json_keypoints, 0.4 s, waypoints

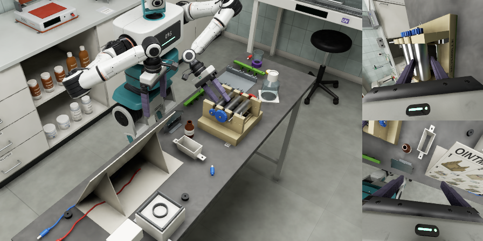R 320 -320 225, 0 0 -100, 18 -98 0, 128. L 468 -15 107, 77 -2 -64, -64 3 -77, 53. Base. Camera 1046 -1166 1122, -43 61 -66, 82 58 0
{"right": {"points": [319.8, -320.3, 344.8, 306.7, -247.2, 224.9, 332.9, -392.9, 224.6]}, "left": {"points": [375.8, -12.6, 183.8, 445.0, -14.4, 79.2, 491.5, -16.2, 135.6]}, "base": [0.0, 0.0, 0.000]}

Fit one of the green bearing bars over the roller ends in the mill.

{"right": {"points": [317.2, -294.5, 338.1, 312.3, -240.1, 218.0, 322.6, -349.1, 218.2]}, "left": {"points": [355.9, -9.0, 234.0, 424.3, -10.1, 128.8, 471.4, -12.1, 184.9]}, "base": [-0.2, 0.0, 0.000]}
